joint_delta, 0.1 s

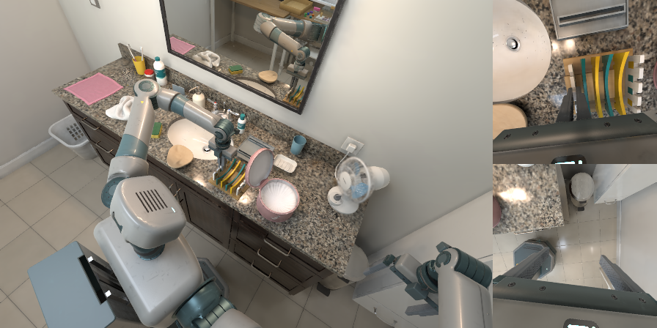R joints -15 129 14 96 127 -83 14, 509 -513 253, 0 0 -100, 0 -100 0, 128. L joints 109 52 -109 123 98 -81 83, 501 260 49, 0 0 -100, 24 -97 0, 7. Torso joints 621. Base. Camera 62 -258 984, 47 39 -80, 74 -67 10

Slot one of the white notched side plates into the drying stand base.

L501507500501501498494493 B500500500
